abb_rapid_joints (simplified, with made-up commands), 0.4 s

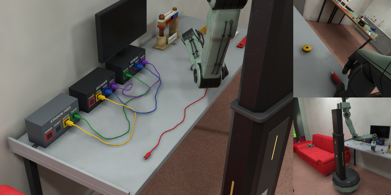R joints 38 13 83 -37 -105 99, 364 -382 20, 0 0 -100, -81 -59 0, 15, tips 22 32 129, 23 80 131, 8 53 90, -13 48 79. Torso joints 720. Base. Camera -642 1056 1073, 60 -58 -56, -70 -72 0
MoveAbsJ [38.2,13.4,83.2,-37.0,-104.7,98.9], v10, fine, tool0;
g_MoveTo 15.0;
Set_thumb [22.4,32.4,128.8];
Set_index [23.4,80.4,130.5];
Set_middle [8.1,52.5,89.5];
Set_ring [-13.3,48.3,79.4];
Set_torso [719.8];
Set_base [0.0,0.0,0.0];

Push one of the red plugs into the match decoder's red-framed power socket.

MoveAbsJ [38.2,14.3,78.8,-36.4,-102.6,101.9], v50, fine, tool0;
g_MoveTo 14.9;
Set_thumb [22.5,32.2,128.5];
Set_index [22.8,80.9,131.2];
Set_middle [8.1,52.1,89.1];
Set_ring [-13.3,48.3,79.5];
